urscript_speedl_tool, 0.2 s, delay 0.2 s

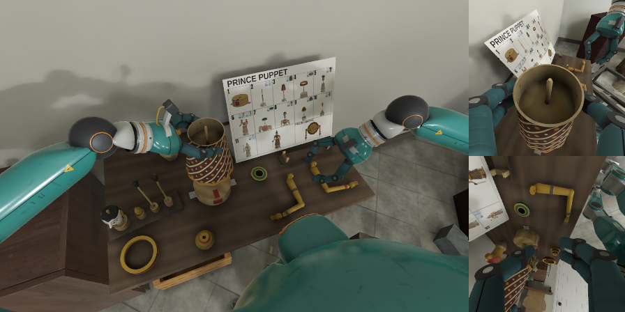R 231 515 318, -56 82 -7, 42 21 -88, 35, tips 0 -26 145, 12 25 147, -12 26 147. L -60 422 347, 70 53 48, 57 0 -82, 84, tips 0 53 145, 12 -47 147, -12 -50 146. Base. Camera 709, 2 82 57, 100 -3 0

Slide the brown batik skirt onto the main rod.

speedl(in_tool([0.000, 0.000, 0.000, 0.00, 0.00, 0.00]), a=5) # right
rq_move(185) # right
set_thumb([0.000, 0.000, 0.000]) # right
set_index([0.000, 0.000, 0.000]) # right
set_middle([0.000, 0.000, 0.000]) # right
speedl(in_tool([-0.099, 0.000, 0.064, 0.00, 0.00, 0.00]), a=5) # left
rq_move(114) # left
set_thumb([0.000, 0.000, 0.000]) # left
set_index([0.000, 0.000, 0.000]) # left
set_middle([0.000, 0.000, 0.000]) # left
set_base([0.000, 0.000, 0.00])
